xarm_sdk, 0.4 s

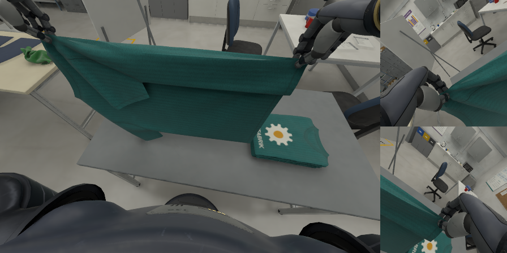R 437 -187 1302, 21 -1 -98, 98 -2 21, 1, tips 16 42 123, 20 59 126, 4 57 125, -12 51 122, -27 53 109. L 452 438 1302, 20 -1 -98, -98 2 -20, 1, tips 16 -42 123, 20 -58 125, 5 -58 125, -13 -52 122, -28 -54 109. Base. Head 8 57. Camera 119 11 1479, 53 8 -84, 15 -99 0
right.set_servo_cartesian([437.2, -187.1, 1302.3, 168.1, 0.4, 88.6])
right.set_gripper_position(10)
right.move_thumb(15.7, 41.8, 122.8)
right.move_index(20.2, 58.8, 125.8)
right.move_middle(3.6, 57.0, 125.2)
right.move_ring(-12.4, 51.4, 122.2)
right.move_little(-27.5, 53.1, 109.1)
left.set_servo_cartesian([451.7, 437.5, 1302.4, -168.2, -0.4, -91.2])
left.set_gripper_position(9)
left.move_thumb(16.0, -42.4, 122.6)
left.move_index(19.6, -58.4, 125.1)
left.move_middle(4.6, -58.4, 125.4)
left.move_ring(-12.8, -52.3, 122.0)
left.move_little(-28.0, -54.3, 109.4)
base.move(0.0, 0.0, 0.0)
head.move(8.5, 57.3)

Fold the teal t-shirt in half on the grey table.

right.set_servo_cartesian([468.9, -188.1, 1285.0, 168.7, 0.4, 88.5])
right.set_gripper_position(0)
right.move_thumb(19.2, 69.2, 108.9)
right.move_index(19.7, 39.2, 117.6)
right.move_middle(4.1, 48.1, 121.0)
right.move_ring(-12.4, 51.7, 122.0)
right.move_little(-27.4, 53.1, 109.1)
left.set_servo_cartesian([483.0, 437.7, 1285.9, -168.8, 0.0, -91.3])
left.set_gripper_position(0)
left.move_thumb(18.7, -68.2, 109.6)
left.move_index(19.6, -41.2, 118.1)
left.move_middle(4.8, -48.8, 121.1)
left.move_ring(-12.8, -52.0, 121.9)
base.move(-0.1, 0.0, 0.0)
